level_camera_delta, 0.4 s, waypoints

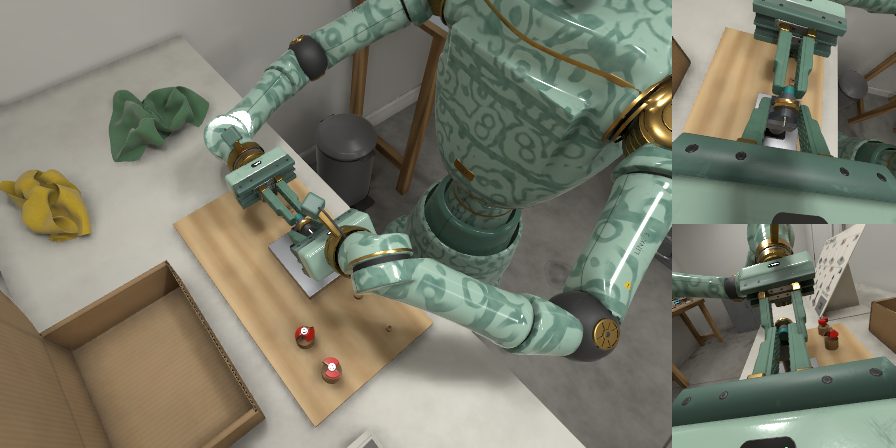R -55 552 355, 63 -2 -78, -78 0 -63, 12. L -36 567 332, -48 64 60, 78 0 62, 33. Base. Camera 697, 2 85 52, 100 -2 0

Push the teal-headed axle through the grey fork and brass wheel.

R501500500500500500518 L500500500500500500490
